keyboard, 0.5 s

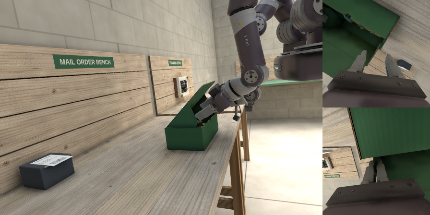R 201 176 1010, -78 24 58, -60 0 -80, 11. L 133 143 745, -63 50 59, -46 38 -80, 55. Base. Camera 301, -2 15 99, 99 13 0

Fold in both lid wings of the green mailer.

R> x1 L> d29 r51 s8 i9 e1 l30
